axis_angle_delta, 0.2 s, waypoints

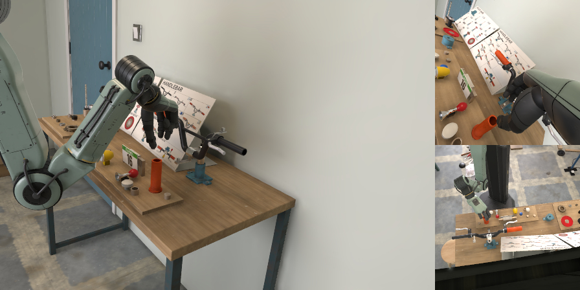R 441 202 180, 10 16 -98, 42 89 19, 46, tips 20 23 148, 30 89 150, 8 89 150, -13 49 80. Base. Camera 457 -721 498, 16 93 -33, 99 -13 11

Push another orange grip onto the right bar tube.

position: -0.3 -1.2 -2.3; rotation: 0.10 0.86 -0.50 1.5; gripper: 4.6; thumb: 0.0 0.0 0.0; index: 0.0 0.0 0.0; middle: 0.0 0.0 0.0; ring: 0.0 -0.1 -0.1
base: 0.0 0.0 0.0
